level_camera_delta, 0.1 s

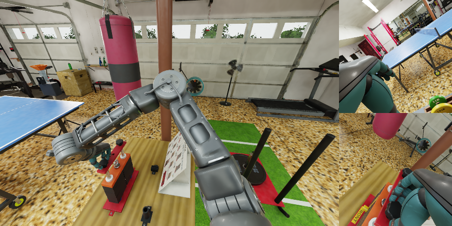R -303 474 380, -1 100 0, 14 0 99, 30, tips 7 23 123, 25 66 125, 6 70 125, -10 43 55. L -367 436 -401, -39 92 4, 92 39 -8, 96, tips 15 12 123, 21 -106 124, 4 -106 125, -13 -107 122. Base. Head -85 30. Camera 802, 0 50 87, 100 0 0

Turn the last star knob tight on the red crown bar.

R502500500499510499485t516540484i496483494m499479491r500499500 L501500500 B500500500 E501500
